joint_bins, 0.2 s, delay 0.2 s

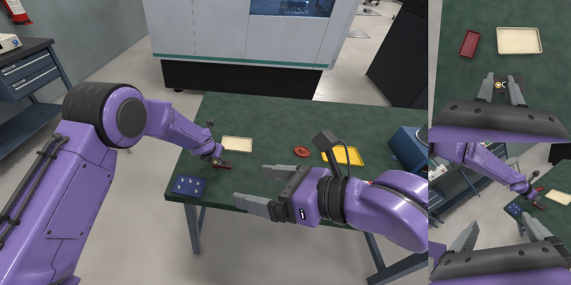R joints 134 60 65 142 92 27 21, 375 1 318, 32 81 -50, 89 -44 -14, 94. L joints 122 -1 10 84 117 7 54, 675 161 61, 57 -8 -82, -14 -99 0, 28. Torso joints 728. Camera 130 21 649, 71 19 -68, 26 -97 0

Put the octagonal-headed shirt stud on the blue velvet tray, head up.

128 128 128 128 128 128 129 255 125 124 124 126 130 124 132 56 128
